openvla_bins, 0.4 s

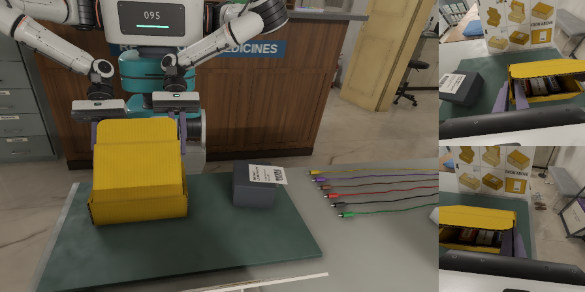R -306 42 668, 10 96 -26, -99 6 -15, 2. L -110 12 712, 9 96 -26, -98 4 -21, 14. Base. Camera 1329, 5 -85 -53

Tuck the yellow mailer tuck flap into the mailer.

128 128 128 128 128 128 0 145 101 134 133 128 129 28 128 128 128
